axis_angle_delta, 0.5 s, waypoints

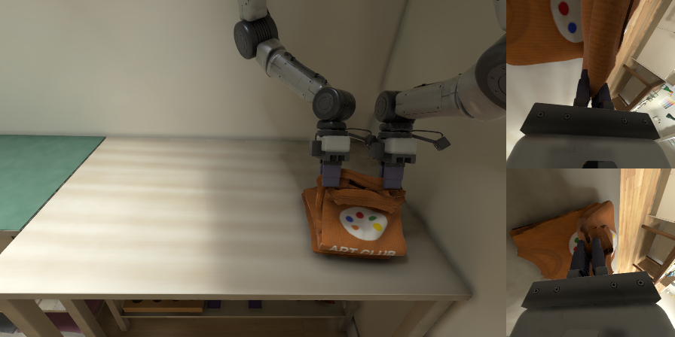R 338 -105 932, -11 -45 -89, -22 -86 46, 9. L 200 -70 932, -11 -46 -88, -22 -85 47, 8. Base. Camera -104 -504 1308, 21 79 -57, 97 -24 3

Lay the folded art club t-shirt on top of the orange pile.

right position: 0.4 2.0 -2.5; rotation: -0.76 -0.65 -0.11 0.2; gripper: 0.5
left position: 0.5 2.0 -2.6; rotation: -0.75 -0.47 -0.47 0.2; gripper: 0.5
base: 0.0 0.0 0.0
